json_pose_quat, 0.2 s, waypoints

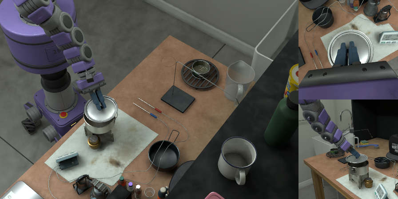R 582 -86 1046, 67 -11 -73, -17 -99 -1, 10. Base. Camera 1352 -549 2306, -43 40 -81, 66 75 2
{"arm": {"position": [0.582, -0.086, 1.046], "rotation": [0.027, 0.928, -0.081, 0.363], "gripper": 0.010}, "base": [0.000, 0.000, 0.000]}

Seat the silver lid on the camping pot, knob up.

{"arm": {"position": [0.582, -0.099, 1.034], "rotation": [0.029, 0.927, -0.085, 0.363], "gripper": 0.000}}
